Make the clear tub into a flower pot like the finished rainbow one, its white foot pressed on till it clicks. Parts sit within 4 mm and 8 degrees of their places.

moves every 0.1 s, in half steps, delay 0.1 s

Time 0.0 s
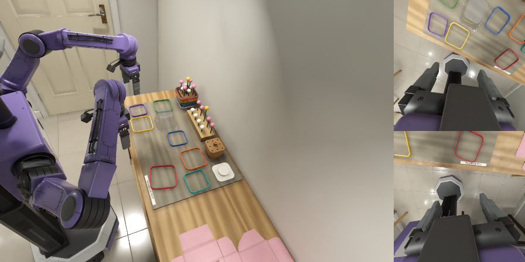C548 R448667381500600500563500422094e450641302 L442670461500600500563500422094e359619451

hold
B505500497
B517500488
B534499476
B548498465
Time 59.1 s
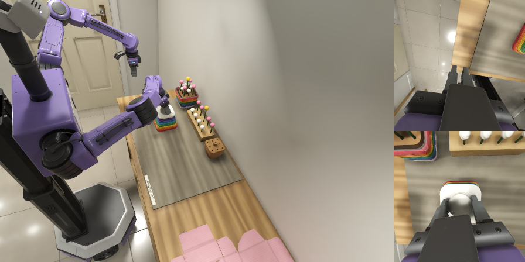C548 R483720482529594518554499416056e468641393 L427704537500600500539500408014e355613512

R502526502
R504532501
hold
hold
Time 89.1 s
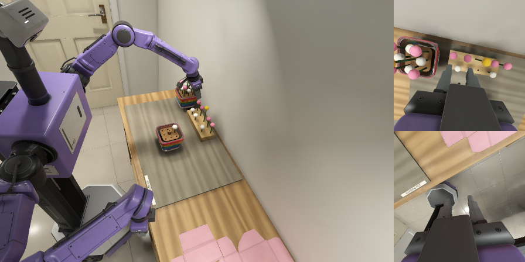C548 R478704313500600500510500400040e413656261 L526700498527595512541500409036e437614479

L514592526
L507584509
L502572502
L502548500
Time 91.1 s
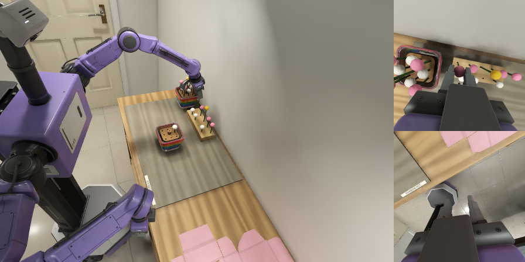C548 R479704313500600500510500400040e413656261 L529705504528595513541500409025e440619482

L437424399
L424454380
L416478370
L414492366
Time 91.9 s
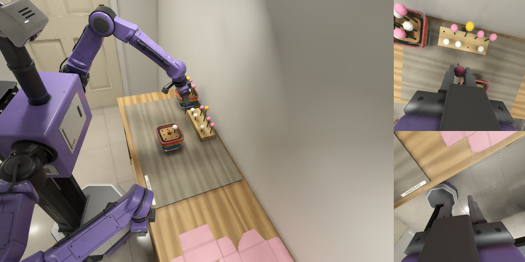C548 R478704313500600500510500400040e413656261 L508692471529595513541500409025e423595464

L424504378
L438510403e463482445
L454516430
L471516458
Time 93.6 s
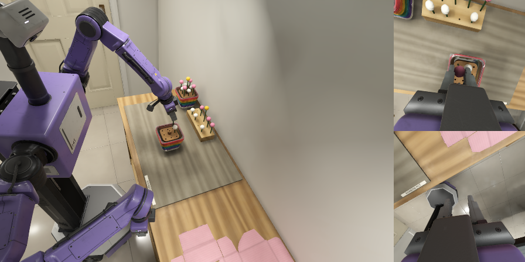C548 R478704313500600500510500400040e413656261 L495702450527596512541500409025e418592449

L502528502
hold
hold
hold
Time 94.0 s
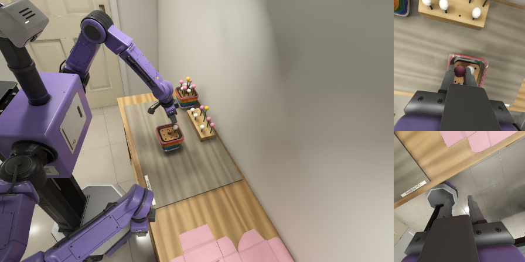C548 R479704313500600500510500400040e413656261 L495707450525596511541500409025e422594449

hold
hold
L500500500500500500511
hold
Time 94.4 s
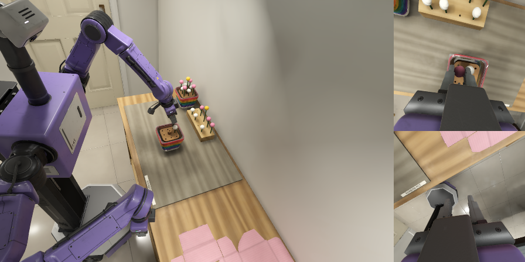C548 R478704313500600500510500400040e413656261 L495707450525596511541500409025e422594449

hold
hold
L500496500
L498478500
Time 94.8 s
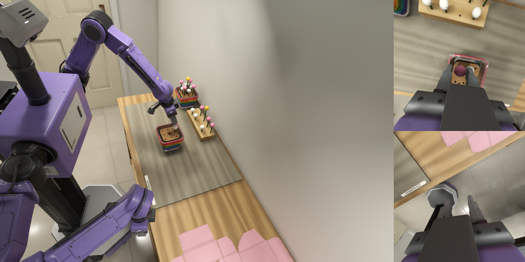C548 R478704313500600500510500400040e413656261 L495707450525596511541500409036e422594449

L500456500
L509428503
L527412506500502498500
L565426512501504496500
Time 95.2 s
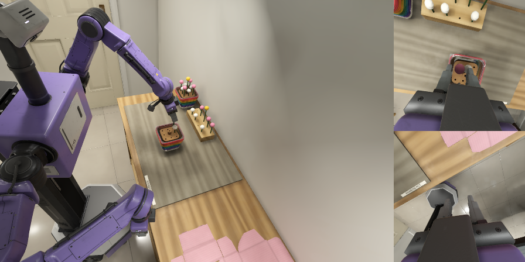C548 R479704313500600500510500400040e413656261 L495701450525596512541500409036e419593450

L602456520501508496500
L632490526503510493500
L646516529503510493500
L649532531503510491500
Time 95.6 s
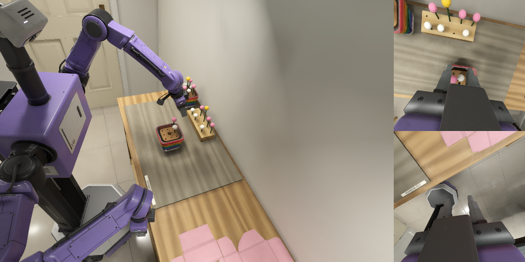C548 R478704313500600500510500400040e413656261 L509693452528595511537500407036e422594453

L647544531503510491500
L642552530503510491500e599608525
L640558528503510491500e595620523
L625568525503510491500
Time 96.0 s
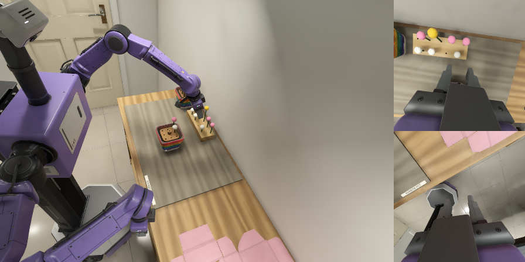C548 R478704313500600500510500400040e413656261 L531699456531594511533500406036e437607456

R500500500 L607576521503508491500
L577584516503506493500
L554586512
L531582505501504496500
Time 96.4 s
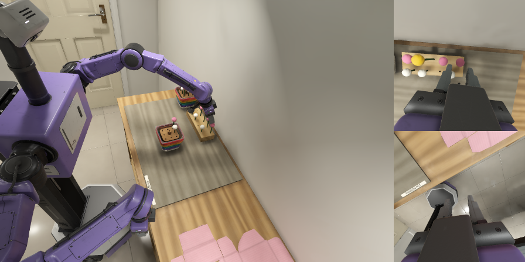C548 R479704313500600500510500400040e413656261 L547710459534593511529500404036e449625458

L519572503
L508552501
hold
hold
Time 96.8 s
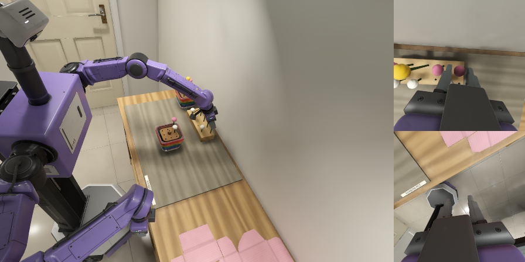C548 R478704313500600500510500400040e413656261 L550720460536593510528500404036e453635458

hold
hold
hold
L500500500500500500486
hold
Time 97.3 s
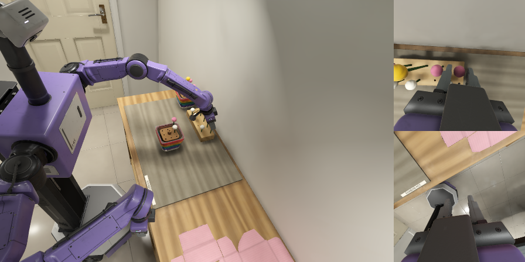C548 R478704313500600500510500400040e413656261 L550721460536593510528500404036e453636458

hold
hold
L500496500
L500478500
L500452500
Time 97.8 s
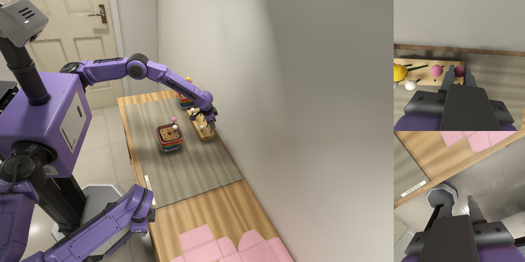C548 R478704313500600500510500400040e413656261 L550721460536593510528500404025e453636458

L500416500
L493390497
L471380486500498500500
L441388471500494500500
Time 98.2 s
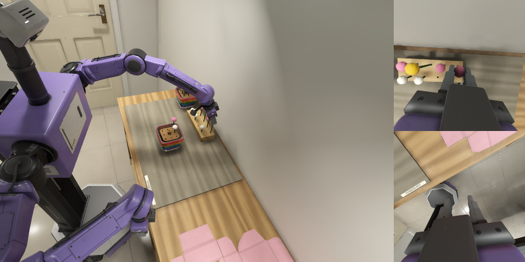C548 R478704313500600500510500400040e413656261 L550710460536593511528500404025e452631458

L410408454500492500500
L385424441500490500500
L371438438500490502500e407380460
L364448437500488502500e400392455
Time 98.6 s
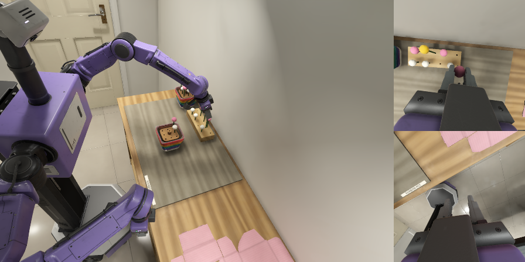C548 R478704313500600500510500400040e413656261 L538696453536592512531500405025e443614455

L360462435500488502500
L360476433500488502500
L364494435500488502500
L375512439500490502500
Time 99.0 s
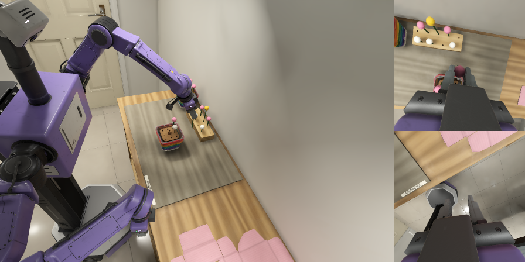C548 R478704313500600500510500400040e413656261 L517689444536592514536500407025e428598448

L399528453500492502500
L428536467498494502500e467486471
L459532482e488496488
Le498498498
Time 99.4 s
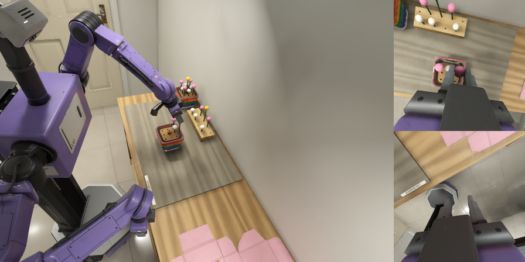C548 R478704312500600500510500400040e413656261 L503693437535592515540500409025e417593440

L491510497
hold
hold
hold
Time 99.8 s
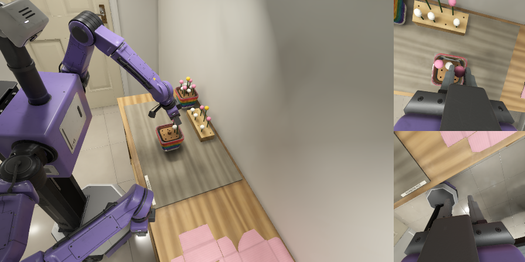C548 R478704313500600500510500400040e413656261 L501694436534593515541500409025e417592439

L500512500
L498524500
L498534500
L498536500
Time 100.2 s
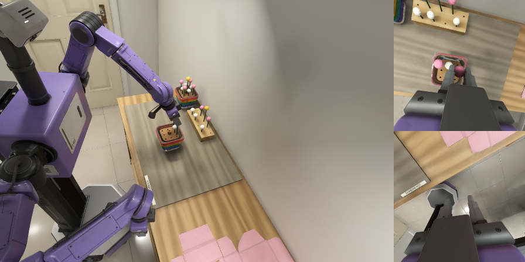C548 R478704313500600500510500400040e413656261 L501696436534593515541500409025e417593439

L500542500
L500546500e526518498
L500546500498500502500e530518507
L502540502e531516517
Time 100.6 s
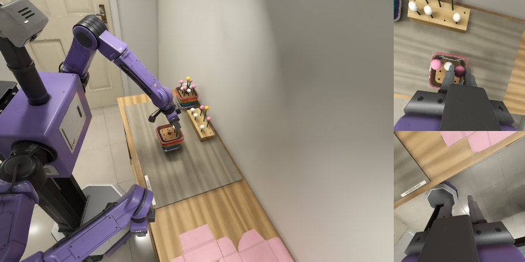C548 R478704312500600500510500400040e413656261 L501702436534593515541500409025e420595437

L502528502499500504500e523512515
hold
hold
hold
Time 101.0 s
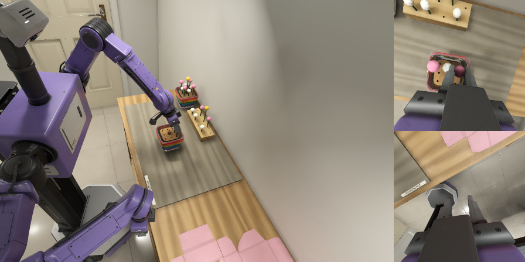C548 R478704313500600500510500400040e413656261 L501707436532594514541500409025e424597439

hold
hold
hold
L500500500500500500511
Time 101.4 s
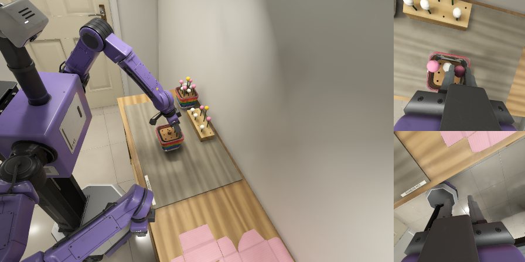C548 R478704313500600500510500400040e413656261 L501707436532594515541500409025e424597439

hold
hold
hold
L500494500
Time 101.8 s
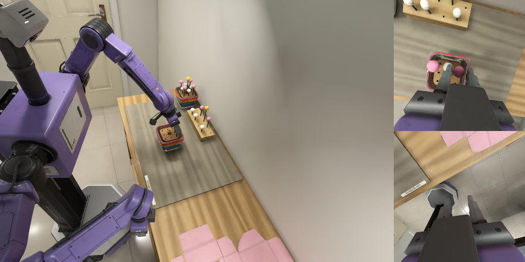C548 R478704313500600500510500400040e413656261 L501707436532594515541500409036e424597439

L498476500
L498450498
L496418499
L500400510
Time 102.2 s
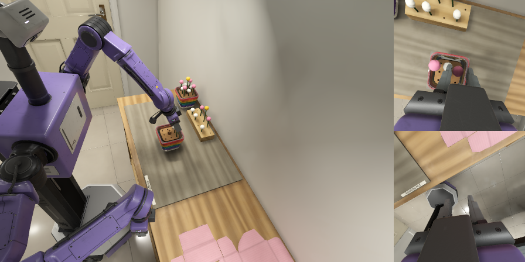C548 R479704313500600500510500400040e413656261 L501703436532594515541500409036e423596440

L511410541
L524436577
L538466609498500502500
L545492629
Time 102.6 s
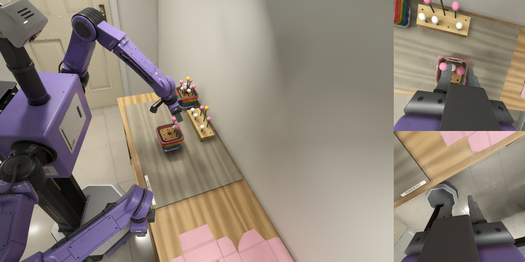C548 R478704312500600500510500400040e413656261 L503690441532594514541500409036e417592446

L546520634498500502500e539524591
L543542633498500502500
L541560629
L541570627500500502500
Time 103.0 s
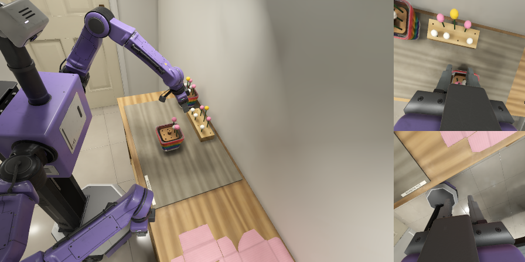C548 R478704313500600500510500400040e413656261 L510693461531594513541499409036e422594459

L540576625500500502500
L540578623501500504500
L540578623
L539578615500500502500
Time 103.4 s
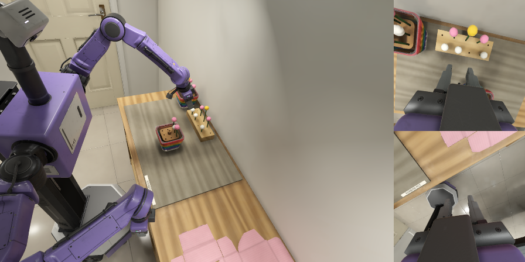C548 R478704313500600500510500400040e413656261 L515702477529595513541500409036e430602470

L532578600
L526580575500500500500
L515584546
L508586523
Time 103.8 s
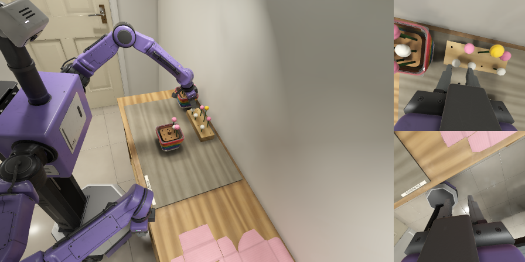C548 R478704313500600500510500400040e413656261 L521715493528595513541500409036e437613479

L503580508
L500566502
L500542500
L500522500
